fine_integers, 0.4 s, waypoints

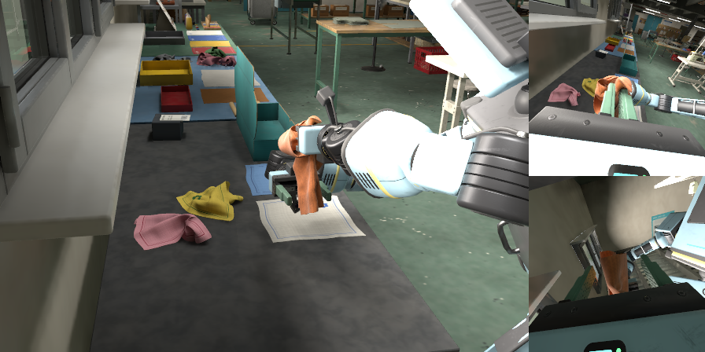R 529 -59 202, -33 94 5, -94 -33 1, 80. L 532 -24 365, 33 -93 -18, -94 -33 -1, 8. Base. Camera 553 1015 710, 6 -92 -40, -100 -7 2
52903,-5852,20156,-14063,10020,14921,8013,53224,-2435,36518,16031,-11469,13483,819,0,0,0

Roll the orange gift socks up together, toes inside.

51892,-2334,20515,-14363,10219,14679,8013,53280,-2366,36505,16020,-11473,13484,740,6,-9,0
